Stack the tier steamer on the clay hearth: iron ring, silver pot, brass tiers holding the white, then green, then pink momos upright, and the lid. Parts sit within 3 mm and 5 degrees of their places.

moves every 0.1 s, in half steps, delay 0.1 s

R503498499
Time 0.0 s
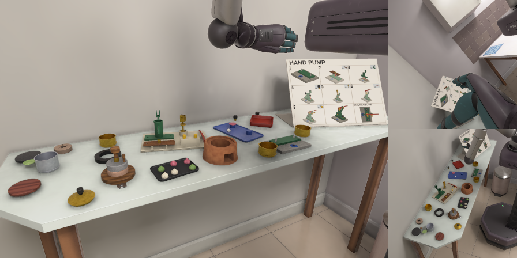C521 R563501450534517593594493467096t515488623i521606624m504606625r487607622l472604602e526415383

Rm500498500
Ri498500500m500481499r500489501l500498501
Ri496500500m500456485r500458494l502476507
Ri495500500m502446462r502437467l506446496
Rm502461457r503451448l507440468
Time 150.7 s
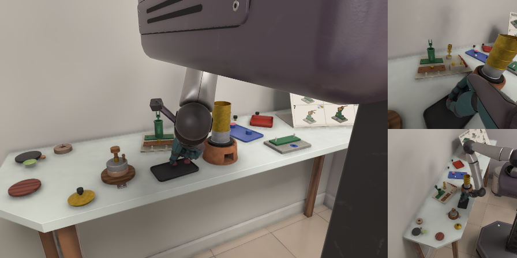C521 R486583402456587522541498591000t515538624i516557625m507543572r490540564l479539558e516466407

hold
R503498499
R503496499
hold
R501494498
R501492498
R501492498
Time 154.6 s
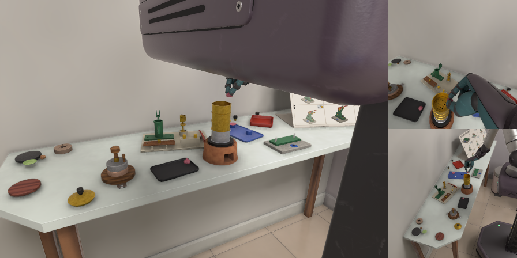C521 R527536421455587479458500591000t515538624i516557625m507543572r490540564l479539558e567409383

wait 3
R484508492
R468518484
R457532479
R459540479e512538521
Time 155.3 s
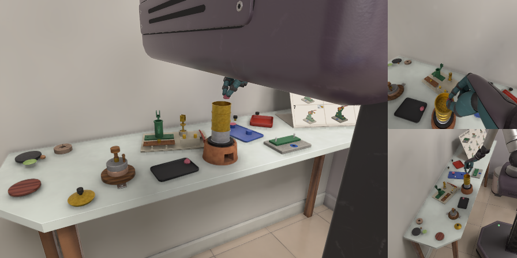C521 R524538420455587479458500591000t515538624i516557625m507543572r490540564l479539558e567410384

R471540486e514538521
R485532490
R496522496
R497516496
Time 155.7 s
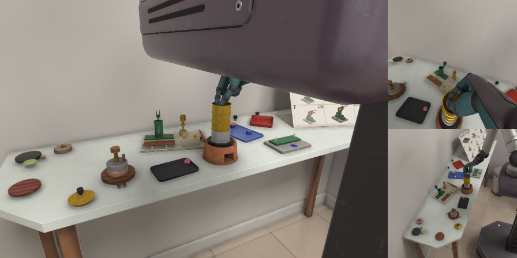C521 R519545418455587479458500591000t515538624i516557625m507543572r490540564l479539558e569416388

R499510497
hold
hold
hold
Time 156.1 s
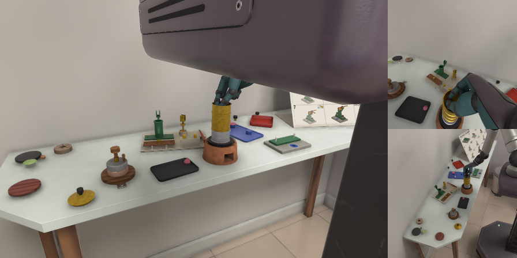C521 R519547418455587479458500591000t515538624i516557625m507543572r490540564l479539558e570418389

Rt500499500i500501500
hold
hold
Ri500501500
Rt500499500
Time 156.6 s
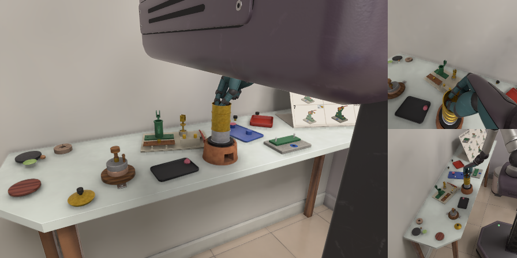C521 R519547418455587479458500591000t515537624i516558625m507543572r490540564l479539558e570418389

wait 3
Ri500501500
hold
hold
R499494497
R499486497
R499466497i500501500
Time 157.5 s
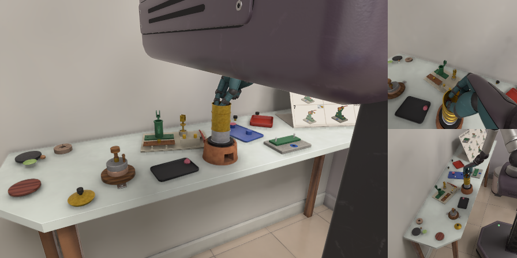C521 R519546418455587479458500591000t515536624i516559625m507543572r490540564l479539558e570418389

R494448495501500498500
R475448487505504489500
R452460476509510478500
R431478463511512470500e394444498
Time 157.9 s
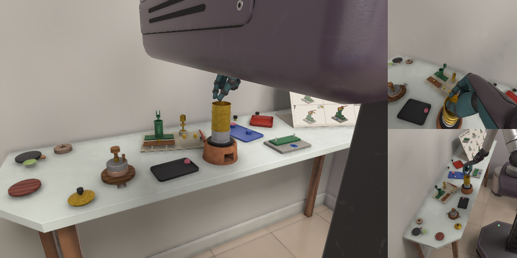C521 R517539417457588481459500591001t515536624i516560625m507543572r490540564l479539558e567411385

R423490457510514467500e346450508
R427500459513516466500e317462509
R438508467513518464500
R452522471514518462500
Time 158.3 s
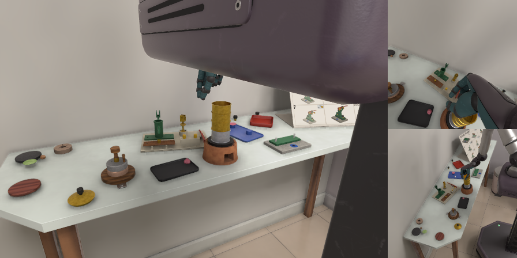C521 R505538411474596490467501594001t515536624i516560625m507543572r490540564l479539558e545402386

R461538476515518461500
R467558481515518461500
R473576487515518461500
R479588489515518461500
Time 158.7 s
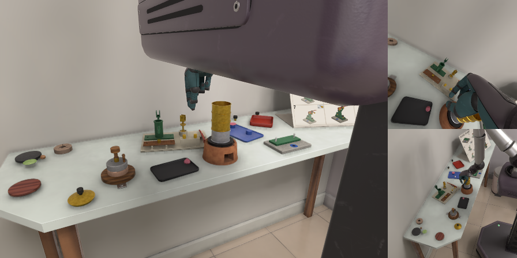C521 R498545407495600500477499597001t515536624i516560625m507543572r490540564l479539558e512405385

R484596492515518461500
R487596494514518462500
R489594495514518462500
R491584496514516467500
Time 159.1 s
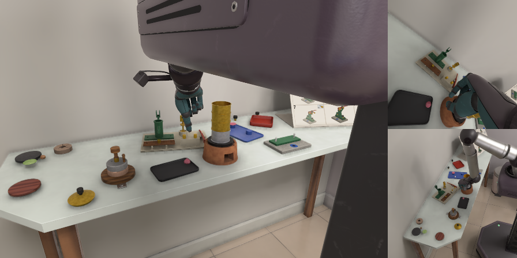C521 R496561406519598507486495599001t515536624i516560625m507543572r490540564l479539558e483422382

R494572495513514470500
R496554496509512478500
R497538496505508485500
R499522497
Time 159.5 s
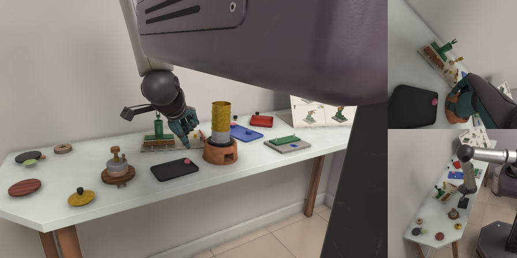C521 R495572406536593512493490599001t515536624i516560625m507543572r490540564l479539558e467439373

R501510498502502496500
R503504499
hold
hold
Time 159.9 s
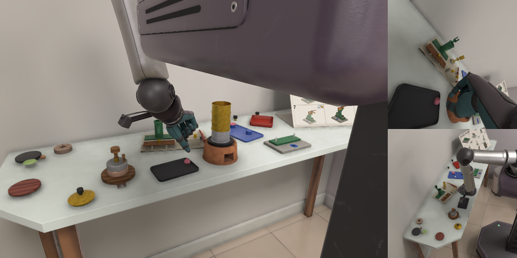C521 R495575406538592512494490599001t515536624i516560625m507543572r490540564l479539558e464443372

hold
hold
hold
R504498500
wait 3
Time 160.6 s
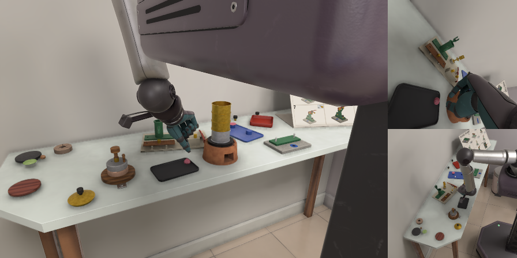C521 R496575406538592512494490599001t515536624i516560625m507543572r490540564l479539558e465443372

hold
R502500501
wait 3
R501520498t500494500i499504500m500500502r500500502l500500502
R497540496
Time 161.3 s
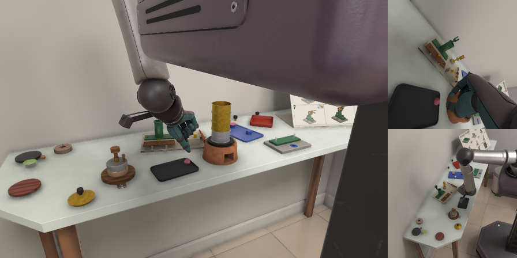C521 R496575406538592512494490599001t515536624i516560625m507543572r490540564l479539558e465443372

R497548496t500495500
R497540496
R501524498
hold
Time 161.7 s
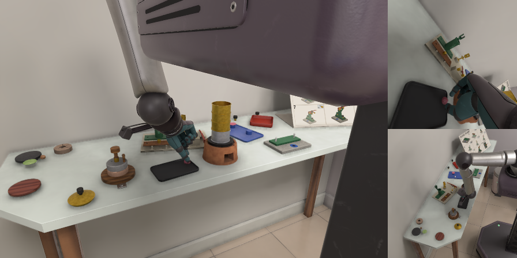C521 R495582406538592512494490599009t515530624i515563625m507543574r490540566l478539560e464450373

R503502499
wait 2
Rt500505500i500495500
R500500500
Rt500505500i500495500
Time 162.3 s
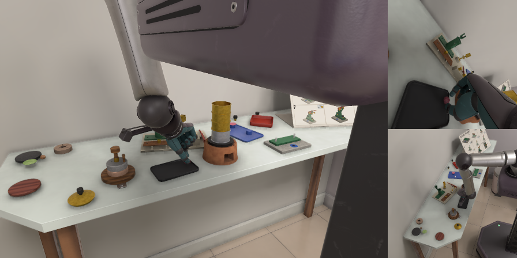C521 R495583406538592512494490599007t515531624i515562625m507543574r490540566l478539560e463451373

Rt500504500i500495500
Rt500504500i500495500
Rt500504500i501494500
Rt501502499i501497499
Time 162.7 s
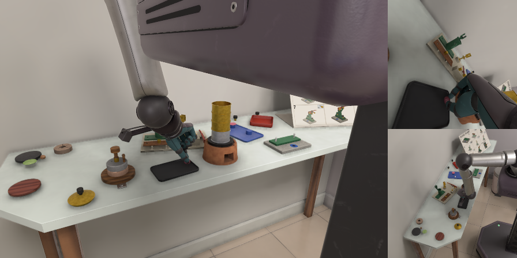C521 R495583406538592512494490599000t515536624i516557626m507543574r490540566l478539560e463451373

Rm500500499r500500498l501500499
Rm500500498l501500498
hold
Ri500498499r500501499
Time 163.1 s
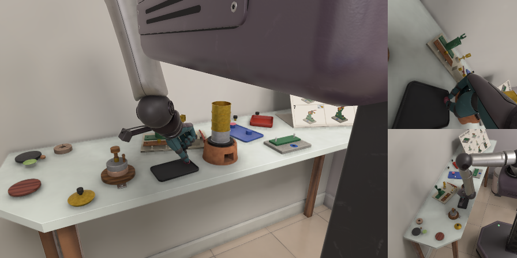C521 R495583406538592512494490599000t515536624i517556626m507543573r490540565l479539558e463451373

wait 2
R503498499
hold
R503496499
hold
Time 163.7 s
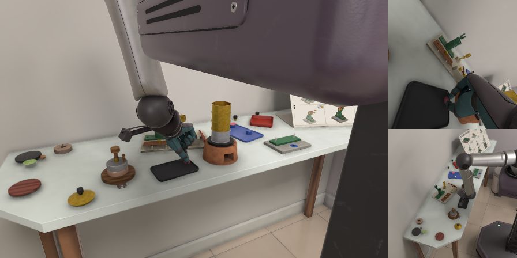C521 R495583406538592512494490599000t515536624i516556625m507543572r490541564l479539558e463451373

R503496499t500502500m500500499r500500499l500500499
R503494499
R503492499
R501492498
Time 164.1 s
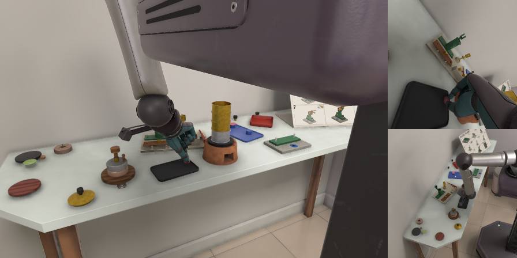C521 R495582406538592512494490599000t515536624i516556625m507544571r490541563l479539557e463451373

hold
hold
R503498499
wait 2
R504474500500498500500
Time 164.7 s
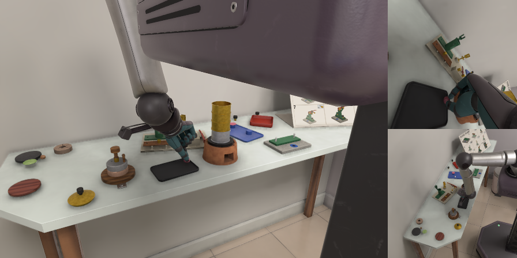C521 R495582406538592512494490599000t515536624i516556625m507544571r490541563l479539557e463450372

R506446501498494499500
R513412504498490499500
R519394507496486500500
R525382508496484500500
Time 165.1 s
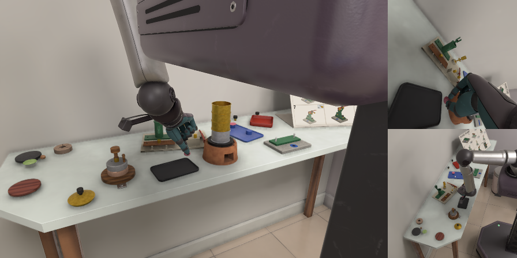C521 R495574406538592513491490599000t515536624i516556625m507544571r490541563l479539557e465442372

R527378509496484498500
R530376511496484498500
R534378513496482498500
R543384517494480499500
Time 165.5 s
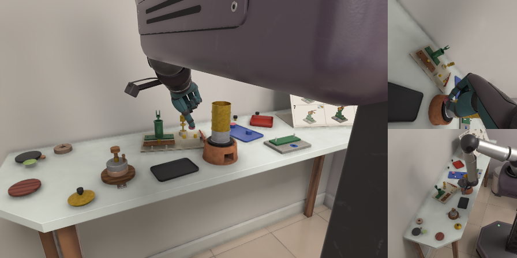C521 R499554408537592514481493598000t515536624i516556625m507544571r490541563l479539557e472421369

R558394522494480499500
R580422533494478499500
R594454540495478497500
R593486542495480497500
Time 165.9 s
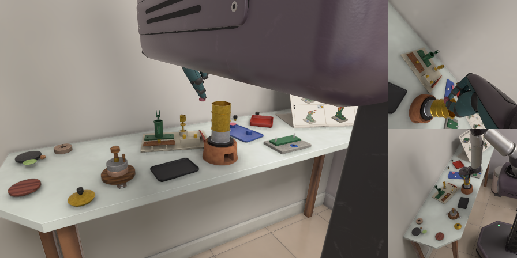C521 R508535412536592515469496595000t515536624i516556625m507544571r490541563l479539557e488401367

R581504536496484500500
R557514524497488501500
R538518514497492501500
R520514505498494499500
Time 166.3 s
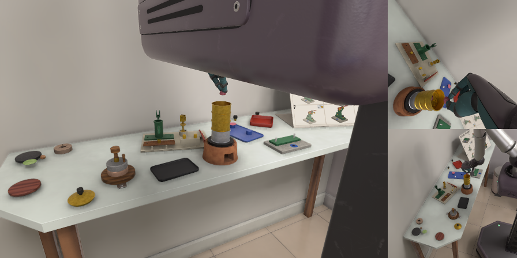C521 R522534419535592516460499592000t515536624i516556625m507544571r490541563l479539557e503400376

hold
hold
hold
hold
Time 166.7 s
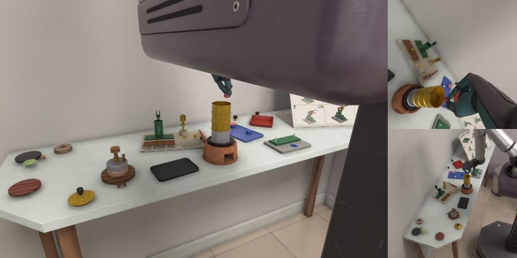C521 R524536420535592517457500590000t515536624i516556625m507544571r490541563l479539557e505401379

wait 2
R496522498
R492542498
R491552500
R497544501
R503532499
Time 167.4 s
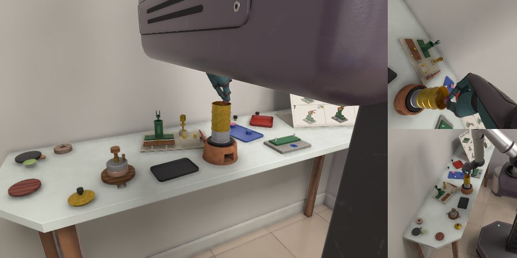C521 R523542420535592516457500590000t515536624i516556625m507544571r490541563l479539557e503407383

R505522498
R503512499
hold
R501502498
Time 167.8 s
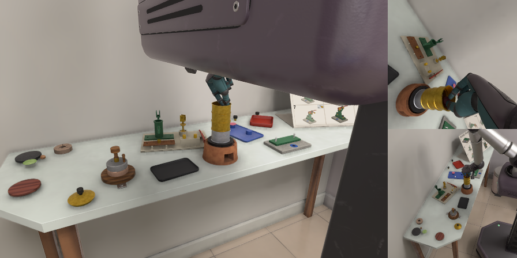C521 R523547420535592517457500590000t515536624i516556625m507544571r490541563l479539557e502412386

hold
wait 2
Rt500499500i500501500
hold
Rt501499500
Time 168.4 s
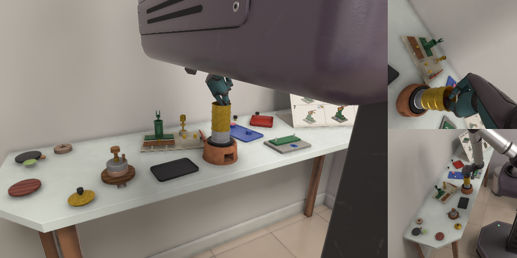C521 R523547420535592517457500590000t515536625i516556625m507544571r490541563l479539557e502412387

Rt500499500
Rt500499500
Rt499499500i500501500
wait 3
R503494499
R501486498
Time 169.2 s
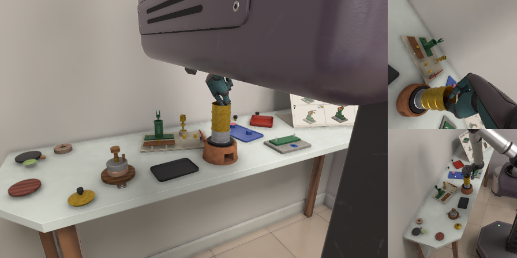C521 R523547420535592517457500590001t515534625i516556625m507544571r490541563l479539557e502412387

R501464498
R495446493501502503500
R471446477500508513500
R445460454499514524500
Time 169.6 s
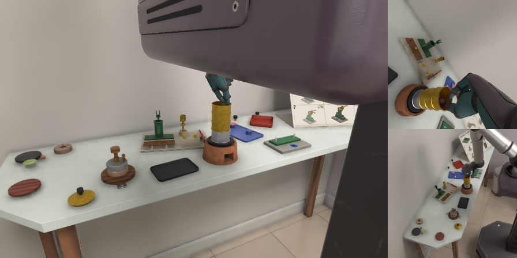C521 R523542420535592517458500591001t515534625i516557625m507544571r490541563l479539557e503407383

R419478437498520530500
R408490429497520532500e481482470
R402496422497522532500e474492476
R402498422496522534500e470498479
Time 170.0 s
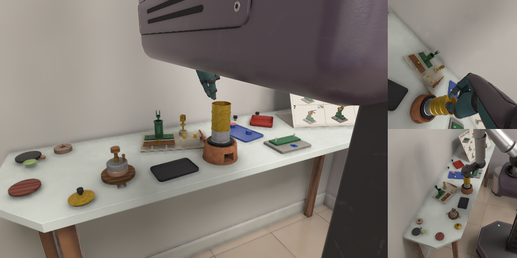C521 R510537410522597513467495594001t515534625i516557625m507544571r490541563l479539557e502401376

R401498421498522535500e463504479
R401500421498522535500e456508480
R402500420498522535500
R403502420496522534500
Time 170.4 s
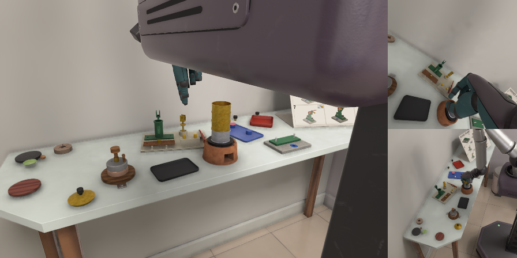C521 R492537397503599510482490598001t515534625i516557625m507544571r490541563l479539557e496401373

R405512421496522536500
R406524424497522537500
R410542426496524538500
R416558431496524538500
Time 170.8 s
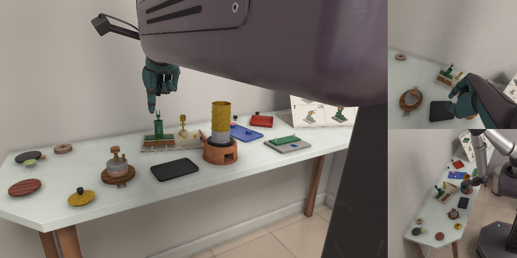C521 R474539383484598509497490599001t515534625i516557625m507544571r490541563l479539557e486406370

R425574436497524537500
R431586441497524537500
R435594443497522537500
R437596446498522535500
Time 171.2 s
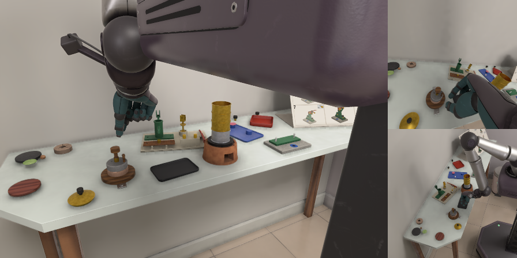C521 R459550372464593512514493599001t515534625i516557625m507544571r490541563l479539557e472425372

R445586453499520533500
R455574460500516527500
R468554470499512520500
R479536479498508513500
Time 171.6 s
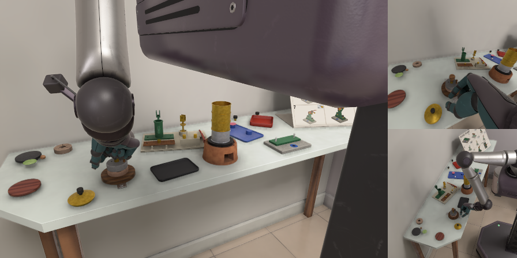C521 R448566364449584517527497596001t515534625i516557625m507544571r490541563l479539557e462448370

R488520487498504508500
hold
hold
R503498499
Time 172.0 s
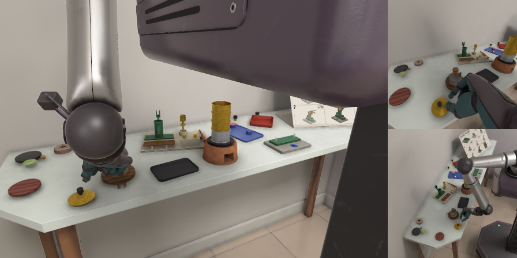C521 R445571361444581518530500595001t515534625i516557625m507544571r490541563l479539557e460455368

hold
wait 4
R492510503t500491500i498512500m500500502r500500502l500500502
R482520504
R474530507i499509500m500500502r500500502
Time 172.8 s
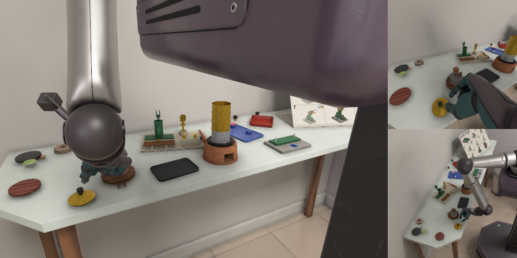C521 R444571362444581518530500595009t515530625i515563625m507543572r490541564l479539558e460456368

R474532507t500497500r500500502l500500501
R474532507
R477532506
R481532506
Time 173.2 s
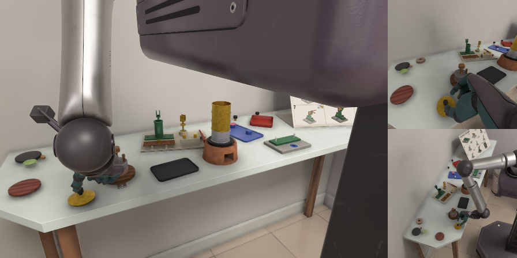C521 R439577363444581518530500595016t515525625i515568625m507544574r490540566l479539559e459460367

R487528504
R492518503
hold
hold
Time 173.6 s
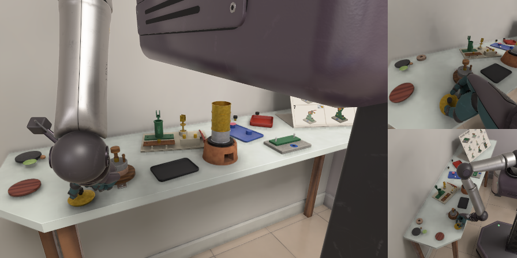C521 R436582364444581518530500595016t515525625i515569625m507544574r490541566l479539559e459464367

R503498499
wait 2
Rt500507500i500496500
hold
Rt500506500i500495500
Rt500505500i500495500
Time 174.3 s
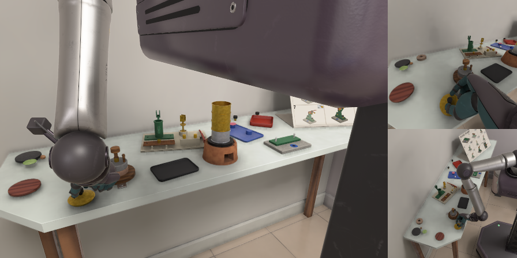C521 R436582364444581518530500595009t515531625i515565625m507544574r490541566l479539559e459464367

Rt500505500i500495500
Rt500505500i500495500
Ri501495500
Rt501504499i501496499r500500499
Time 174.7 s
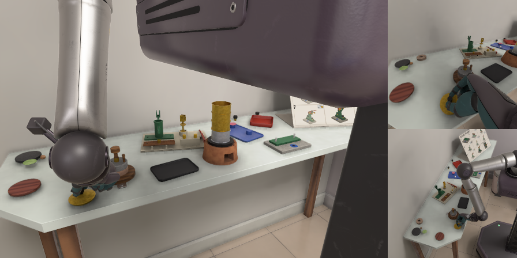C521 R436582364444581518530500595002t515535625i515561626m507544574r490541566l479539559e459464367

Rt501509497i501492497m500500498r500500498l500500498
Rt501513495i502488495m500500497r500500497
Rm500500497r500500497l501500497
Rt501513496i502488496m500500497r500500497
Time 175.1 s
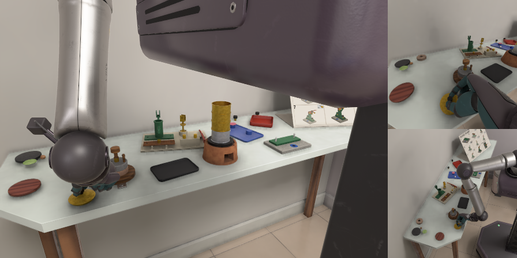C521 R436582364444581518530500595001t515536624i516559625m507544571r490540564l478539558e459464367

Rm500500497r500500497l501501498
Rm500500497r500500497l500500498
hold
Rm500500497r499500497l500500498
R503494499
R503472504m500500497r500501498l500501498
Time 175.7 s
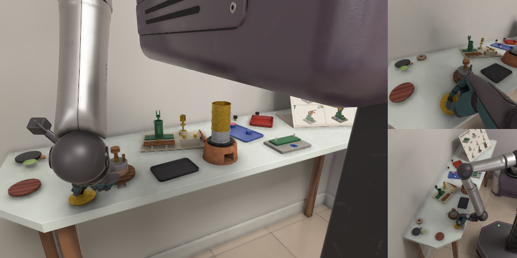C521 R436582364444581518530500595001t515536624i516560625m507544567r490540559l479540554e459464367

R504442509
R507410521m500501498r500501498l500501498
R511388532500498500500
R518380545
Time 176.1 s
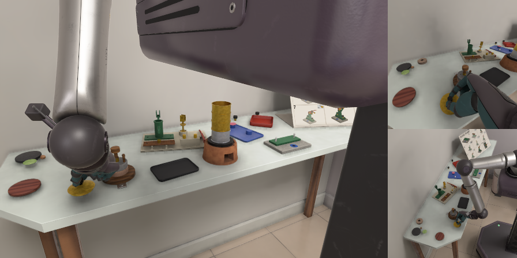C521 R436574365444581518530500595001t515536624i516560625m507544564r490541557l478541552e460456369

R530382553500496500500r500502499l500501500
R547390559
R564400565502496501500
R577412570
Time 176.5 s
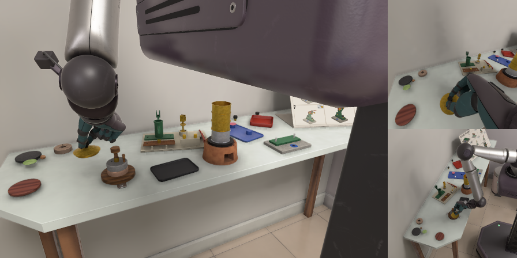C521 R441554374444581516528500596001t515536624i516560625m507545563r490543556l478542551e469434374

R587422572500496500500
R595432570
R600438568500496500500
R607446563
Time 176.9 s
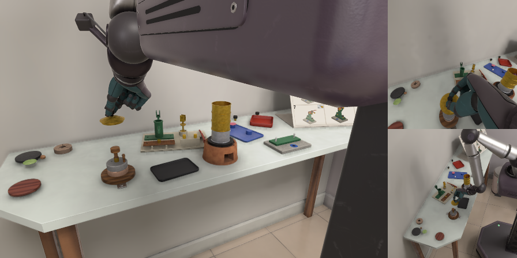C521 R454540387444581515526500597001t515536624i516560625m507545563r490543556l478542551e484417379

R614454559
R619464553
R624472546
R630482540
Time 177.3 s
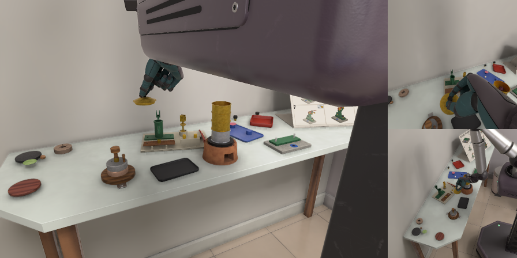C521 R473531397443581515525500597001t515536624i516560625m507545563r490543556l478542551e502407382

R632490535
R632498530
R632504526
R633506524500498500500
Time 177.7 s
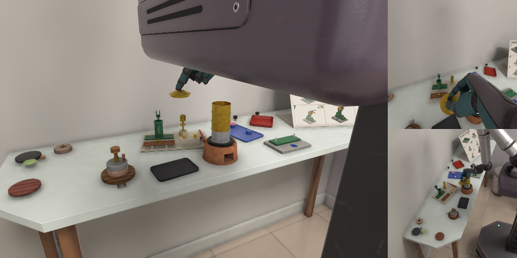C521 R495529404443581515525500597001t515536624i516560625m507545563r490543556l478542551e520404386

R634506522
R634506522
R632506521
R620506520
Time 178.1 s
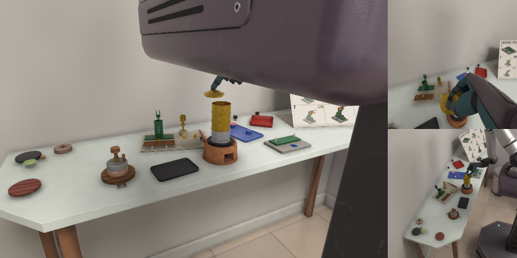C521 R518530409443581514524500597001t515536624i516560625m507545563r490543556l478542551e539405388

R601504517
R575504511
R551502505
R528500503
